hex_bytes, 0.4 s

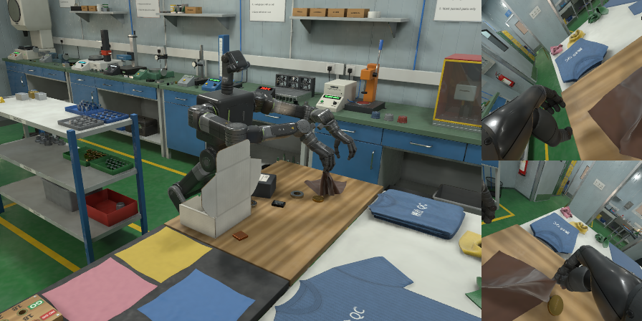R 400 698 1702, 15 99 5, 86 -11 -49, 0, tips 11 43 125, 20 47 124, 3 54 126, -13 47 122, -28 49 109. L 525 714 1891, 9 99 -7, -81 11 58, 41, tips 14 -18 124, 22 -75 126, 4 -74 126, -12 -75 121, -27 -77 109. Base. Camera 1659, 0 36 93, 100 -1 0

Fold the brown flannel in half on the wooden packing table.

7AD6B680489190781BFFF80080080080080080080080080080080080080080080088299C89F7737EC77A94F8027F780C7F380F7F8800800800800800800800800800800800800
